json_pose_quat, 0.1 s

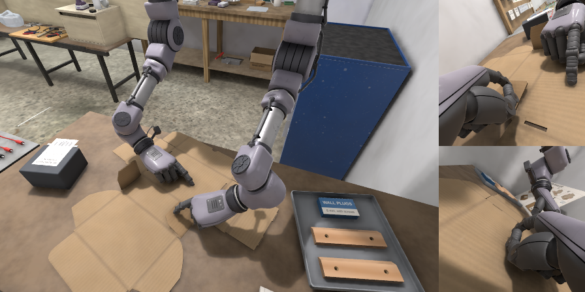R 319 -26 -17, 8 39 -92, 21 89 40, 0, tips 32 79 92, 27 111 121, 5 40 64, -11 37 59, -27 36 54. L 400 105 5, -3 -31 -95, -59 77 -23, 0, tips 32 -78 95, 27 -111 121, 5 -40 64, -11 -38 59, -27 -36 54. Base. Camera 660 284 561, -66 -31 -69, -43 90 1
{"right": {"position": [0.319, -0.026, -0.017], "rotation": [0.019, 0.113, 0.973, 0.202], "gripper": 0.000, "thumb": [0.032, 0.079, 0.092], "index": [0.027, 0.111, 0.121], "middle": [0.005, 0.040, 0.064], "ring": [-0.011, 0.037, 0.059], "little": [-0.027, 0.036, 0.054]}, "left": {"position": [0.400, 0.105, 0.005], "rotation": [0.062, 0.307, -0.939, 0.143], "gripper": 0.000, "thumb": [0.032, -0.078, 0.095], "index": [0.027, -0.111, 0.121], "middle": [0.005, -0.040, 0.064], "ring": [-0.011, -0.038, 0.059], "little": [-0.027, -0.036, 0.054]}, "base": [0.000, 0.000, 0.000]}

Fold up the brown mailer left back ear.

{"right": {"position": [0.315, -0.034, -0.030], "rotation": [0.022, 0.113, 0.977, 0.180], "thumb": [0.032, 0.070, 0.102], "index": [0.024, 0.082, 0.127]}, "left": {"position": [0.397, 0.104, -0.006], "rotation": [0.061, 0.307, -0.939, 0.142], "thumb": [0.032, -0.078, 0.094], "index": [0.027, -0.110, 0.121], "ring": [-0.011, -0.037, 0.060]}}
